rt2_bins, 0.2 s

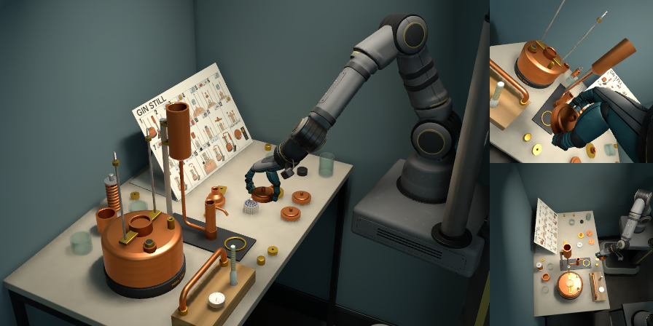R 358 295 969, 1 0 -100, 100 4 1, 52, tips 13 7 105, 18 72 105, 3 72 105. Base. Camera -328 1365 1841, 48 -70 -53, -82 -57 0

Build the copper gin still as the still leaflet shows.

0 129 128 127 128 128 128 135 128 128 128 128 128 128 128 128 128 157 131 134
